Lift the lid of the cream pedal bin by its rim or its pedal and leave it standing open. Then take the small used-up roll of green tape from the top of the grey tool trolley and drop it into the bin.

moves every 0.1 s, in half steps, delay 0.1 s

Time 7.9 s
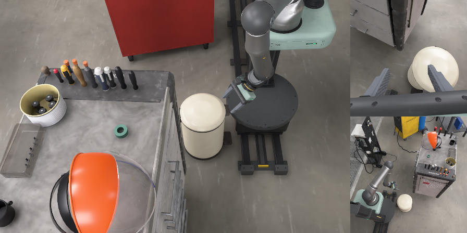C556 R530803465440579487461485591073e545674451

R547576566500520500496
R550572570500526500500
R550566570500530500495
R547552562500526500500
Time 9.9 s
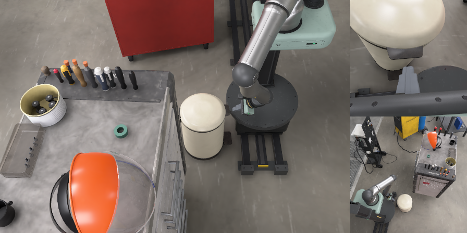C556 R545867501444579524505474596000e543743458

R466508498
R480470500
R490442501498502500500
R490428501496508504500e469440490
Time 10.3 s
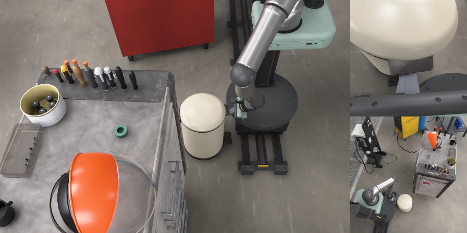C556 R536873501444579524505474596000e541744460

R484422500491514505500
R476414499487516505500
R468408500487518505500
R462408502487520505500e452408517
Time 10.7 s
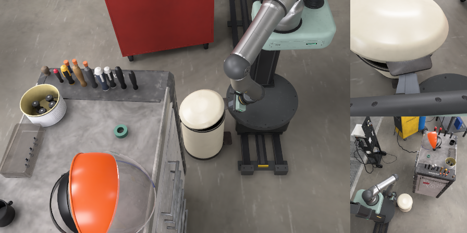C556 R534855500445580524514481597000e533729458

R456410501487520505500e451402524
R450414500487518505500e454400531
R443418501487518507500
R437424501487520507500
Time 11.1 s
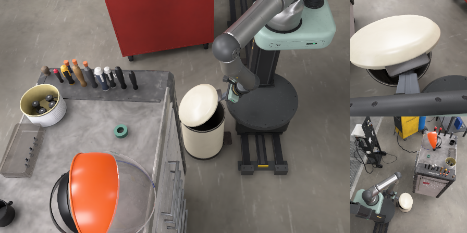C556 R524836500446581524529491595000e523707463

R432428500487520505500
R425436501487520505500
R421444501487518505500
R415450500487518505500
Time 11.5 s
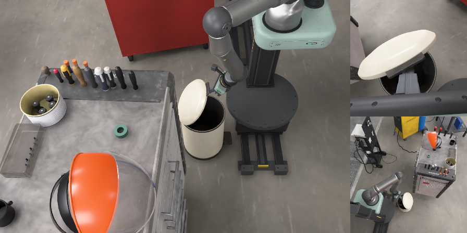C556 R509820500447581524543502590000e516686473

R411456500489518505500
R411466500489518505500
R409474500487518505500
R415484500490516503500
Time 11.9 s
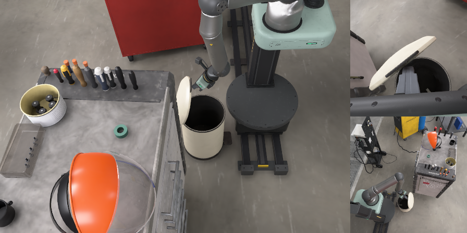C556 R490810500447581524555511583000e513672483

R426490499492516503500
R442494499492512503500
R456498501494508503500
R478500499
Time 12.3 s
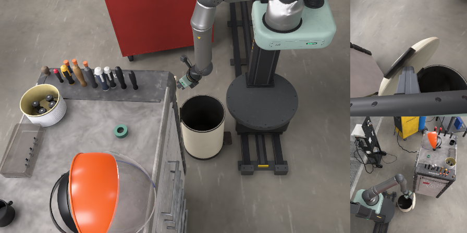C556 R473808500448582524564518575000e511669488

hold
hold
R515470492496500502500
R530436483490498503500
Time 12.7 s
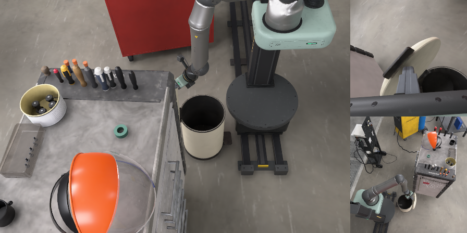C556 R470808500448582524565520574000e511670489

R539420472488496503500
R541418462490496501500
R542416454490496501500
R542418449490494501500
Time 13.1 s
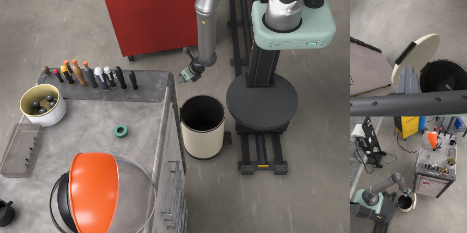C556 R478791494446583516563526573000e518653493

R538420446492492499500
R537422442494492499500
R537422442494492499500
R535422440494490499500
